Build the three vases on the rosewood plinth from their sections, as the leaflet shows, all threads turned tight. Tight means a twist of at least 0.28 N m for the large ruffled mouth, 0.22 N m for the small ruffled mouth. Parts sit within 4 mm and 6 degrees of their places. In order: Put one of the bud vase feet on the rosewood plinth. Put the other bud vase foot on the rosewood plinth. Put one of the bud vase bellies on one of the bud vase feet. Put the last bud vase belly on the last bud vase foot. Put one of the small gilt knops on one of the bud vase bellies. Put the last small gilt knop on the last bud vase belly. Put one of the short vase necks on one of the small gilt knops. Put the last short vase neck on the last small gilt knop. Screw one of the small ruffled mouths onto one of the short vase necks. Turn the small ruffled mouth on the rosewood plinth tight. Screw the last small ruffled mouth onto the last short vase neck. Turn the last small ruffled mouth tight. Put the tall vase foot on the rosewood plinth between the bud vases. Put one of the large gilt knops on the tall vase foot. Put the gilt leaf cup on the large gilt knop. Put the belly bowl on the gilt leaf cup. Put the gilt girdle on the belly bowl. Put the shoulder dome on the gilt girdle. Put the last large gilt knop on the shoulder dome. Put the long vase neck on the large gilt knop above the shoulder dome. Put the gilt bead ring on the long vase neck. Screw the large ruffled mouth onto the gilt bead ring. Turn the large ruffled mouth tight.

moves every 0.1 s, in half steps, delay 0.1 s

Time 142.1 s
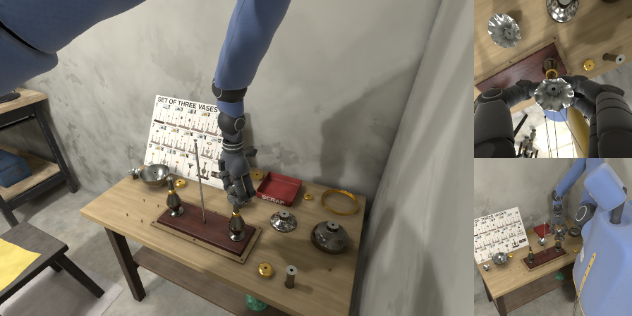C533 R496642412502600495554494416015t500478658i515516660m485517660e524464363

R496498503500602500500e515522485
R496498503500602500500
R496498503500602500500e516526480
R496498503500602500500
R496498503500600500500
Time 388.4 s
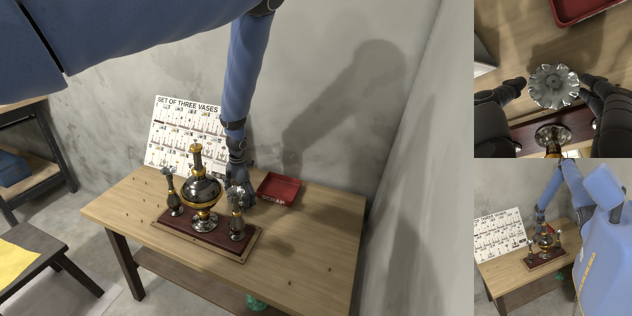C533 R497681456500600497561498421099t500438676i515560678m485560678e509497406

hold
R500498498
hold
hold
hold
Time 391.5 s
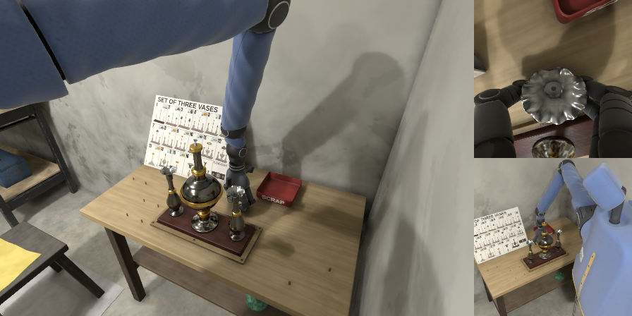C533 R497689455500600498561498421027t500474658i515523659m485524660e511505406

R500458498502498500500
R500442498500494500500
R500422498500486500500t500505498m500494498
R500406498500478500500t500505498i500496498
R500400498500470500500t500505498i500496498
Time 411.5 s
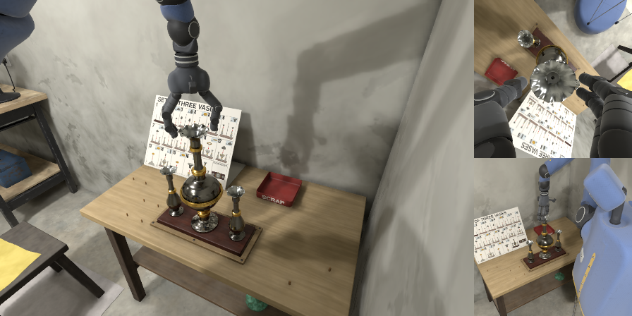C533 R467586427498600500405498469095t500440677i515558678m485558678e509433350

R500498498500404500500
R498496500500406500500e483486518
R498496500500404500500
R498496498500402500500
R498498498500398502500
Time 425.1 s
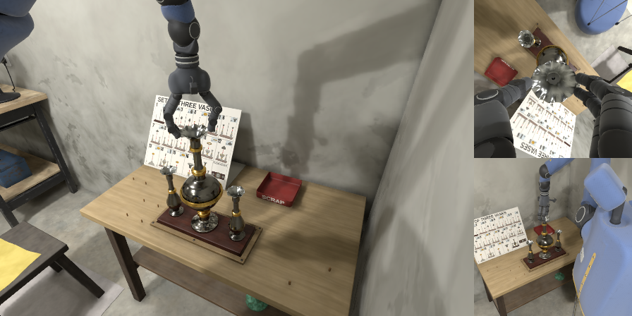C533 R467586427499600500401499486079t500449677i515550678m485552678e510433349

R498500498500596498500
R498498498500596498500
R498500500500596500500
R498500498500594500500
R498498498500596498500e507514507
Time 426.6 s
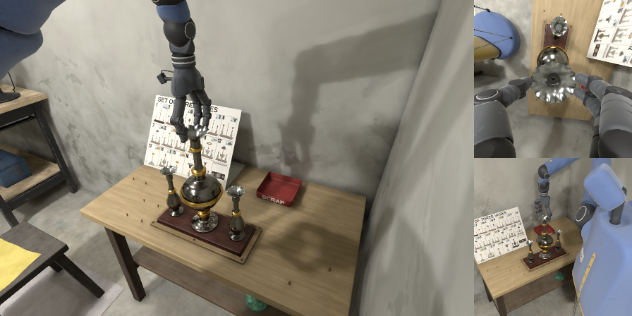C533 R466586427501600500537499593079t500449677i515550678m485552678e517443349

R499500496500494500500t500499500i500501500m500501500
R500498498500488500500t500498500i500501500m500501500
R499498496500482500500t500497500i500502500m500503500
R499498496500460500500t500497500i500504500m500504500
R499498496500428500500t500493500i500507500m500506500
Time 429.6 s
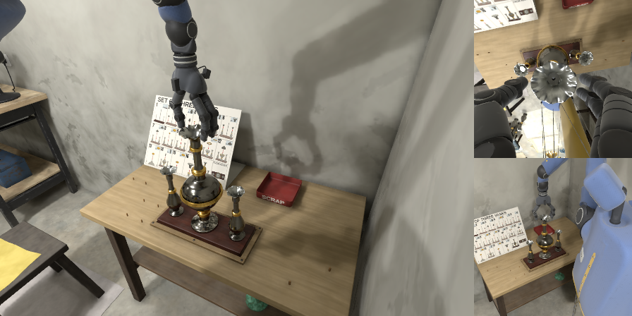C533 R466587428501600498581498441094t500441677i515558678m485558678e497422357

R497498496500404502500
R499498494500404502500
R499498496500404500500
R499496496500410500500
R499496496500442500500
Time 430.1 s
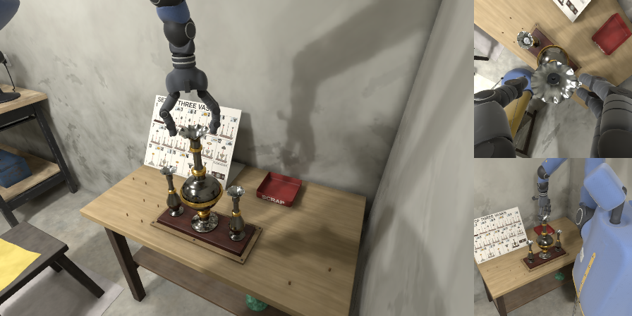C533 R466587428502600499597499526094t500441677i515558678m485558678e492418358

hold
hold
hold
Rt500509500i500491500m500492500
Rt500513500i500488500m500488500
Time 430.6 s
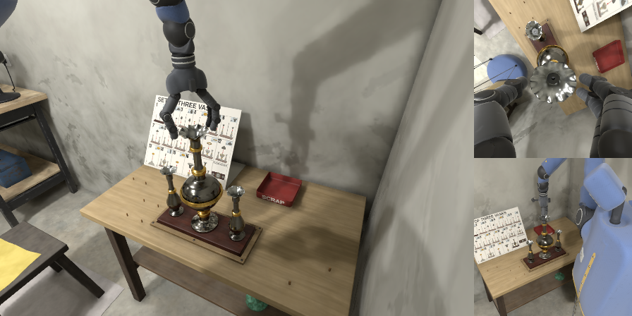C533 R466587428502600499587499550094t500441677i515558678m485558678e491417359

Ri500488500m500488500
Rt500501500i500499500m500499500
Rt500512498i500492499m500492499
Rt500524496i500483498m500483498
Rt500530494i500478497m500478497
Rm500478497
R500498498502522500500t500532493i500474496m500474496
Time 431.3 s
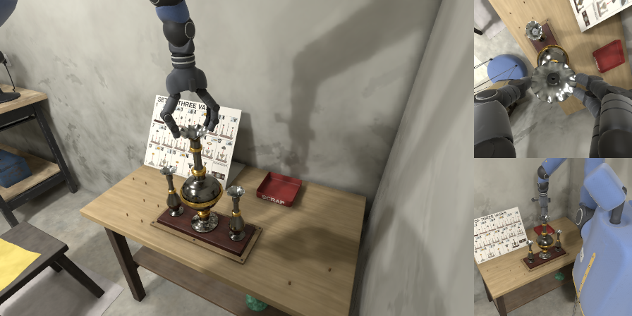C533 R466587428502600499587499549079t500449676i515550678m485551678e491417359

R500500500502560500500e511512502
R500502500500588500500t500528495i500477497m500478497
R500510498498598500500t500518496i500483497m500482497
R500508498500600500500t500513498i500487499m500486499
R499508496500600502500t500506500i500492500m500491500
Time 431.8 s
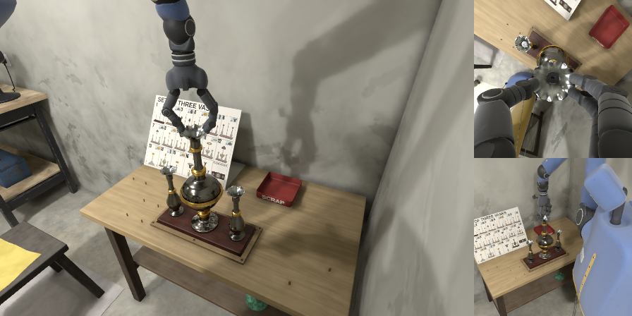C533 R466585428502600499600498497052t500464674i515539676m485540677e493419357

R499508496500600502500t500500501i500497500m500497500
R497510496500600502500t500496501i500500501m500499501
R497510496500600502500t500495501i500502501m500501501e525526503
R497510496500598500500t500494501m500501501
R497510496500600500500t500493502i500503501m500502501
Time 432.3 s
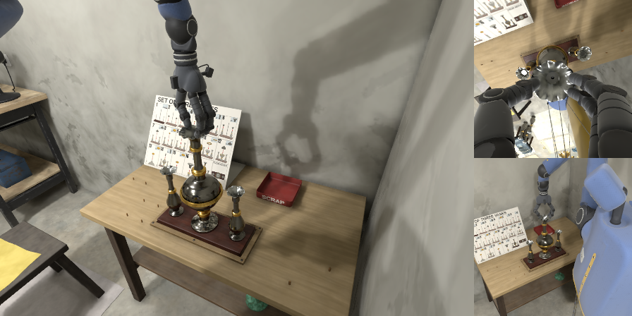C533 R467585428501600498559498419052t500465675i515538677m485540677e498423355

R497510496500600502500t500492502
R497510496502600502500i500504501m500503501
R497510496502600500500
R495510497500598500500
R495510497500600500500
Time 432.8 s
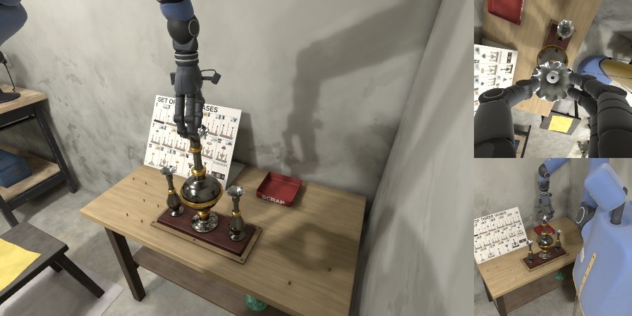C533 R467585427499600499473498404052t500465675i515538677m485540677e504427352

R495510497500600500500t500491502
R495510497500600500500
R496510499500600500500e517522503
R496510499500600500500
R496510499500600498500
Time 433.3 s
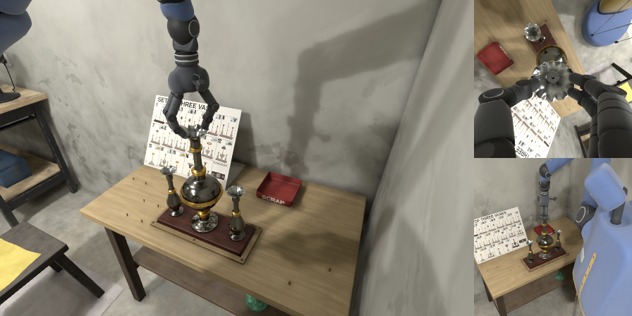C533 R467585427498600500408498461052t500465675i515538677m485540677e508432349

R496510499500600498500
R498510498500602500500
R498510498500602500500
R498510498500602500500
R498510498500586500500
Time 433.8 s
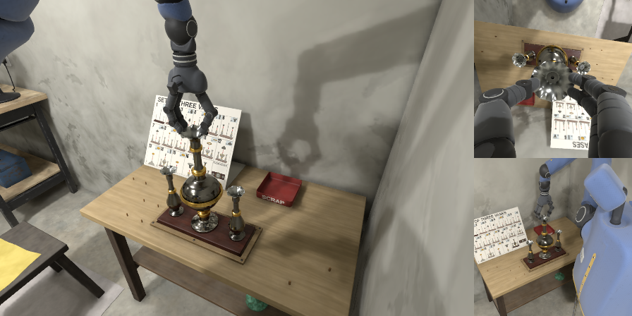C533 R466585427499600501412499548051t500464675i515538677m485539677e512436348

R500510498498552500500
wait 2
Rm500504501
Rt500488502i500509501m500507501
Rt500480502i500516501m500515501
Rt500474502i500523501m500521501
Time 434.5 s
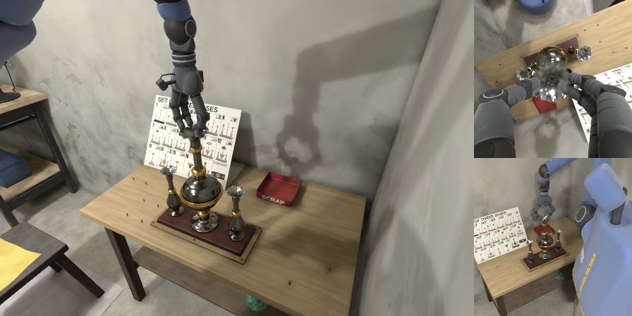C533 R466585427500600501437499577051t500464675i515537677m485539677e513437348

Rt500471502i500525501m500523501
Rt500468501i500517500
Rt500465500i500506499m500505499
Rt500462500m500501500
Rt500459498i500499500
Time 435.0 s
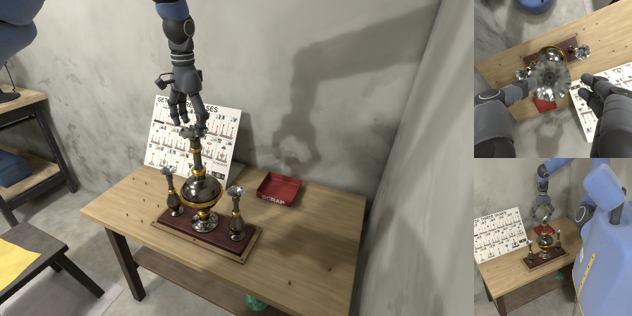C533 R465585429500600500438500578082t500457675i515562678m485562678e513438350

Rt500457497
Rt500456495
Rt500458495
Rt500462495
R509504486
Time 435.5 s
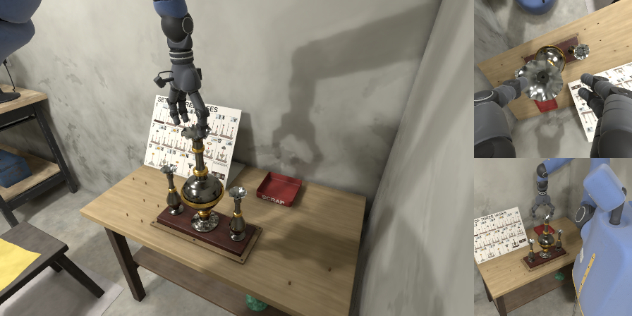C533 R465584428501600499438501579097t500442675i515561678m485562678e512437351

R509482484
R507450484
R498414492t500514503e517498435
R493408497t500526505e538532447
R494418499t500526505e537538464
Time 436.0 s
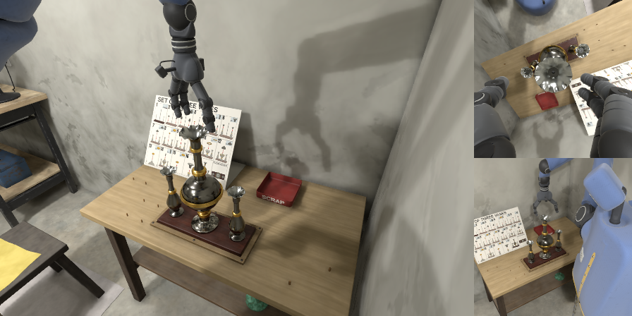C533 R467574427500600500438500579129t500410672i515561678m485562678e512434341

R498438500t500515502e514514481
R498454502
R496474501
R498488498
Re507510507
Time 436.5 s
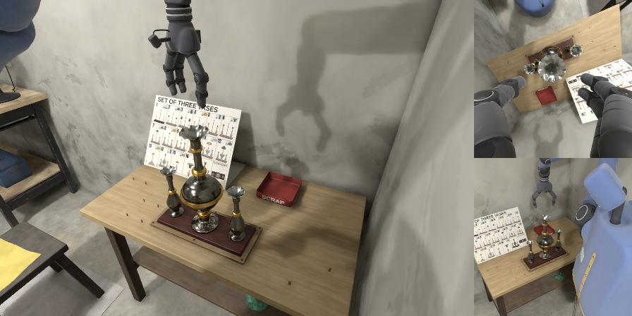C533 R466560427499600501438499579102t500436677i515561678m485562678e516437334

Re516522507
R498498498
hold
hold
hold
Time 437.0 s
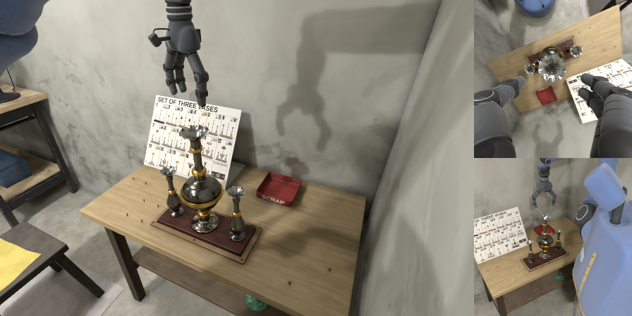C533 R466559427499600501438499579102t500437677i515561678m485562678e517439334

hold
hold
hold
hold
hold
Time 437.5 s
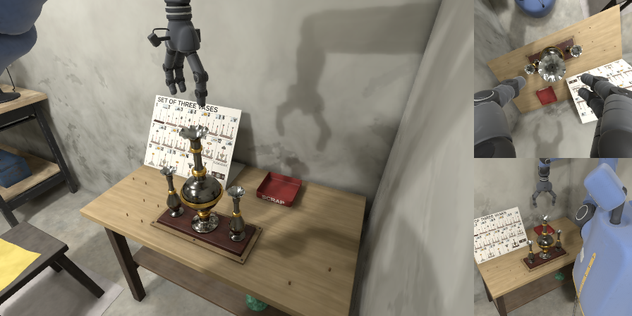C533 R466559427500600501438499579102t500437677i515561678m485562678e517439335

hold
hold
hold
hold
hold
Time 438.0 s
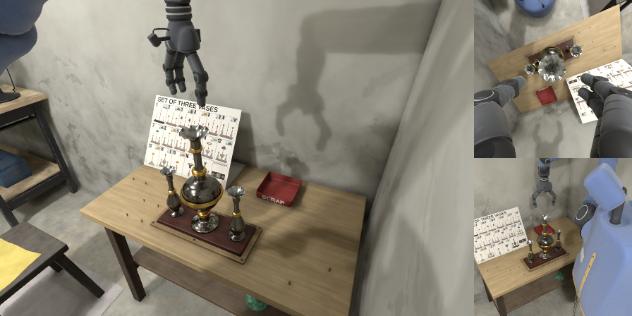C533 R466559427500600501438499579102t500437677i515561678m485562678e517439335

done
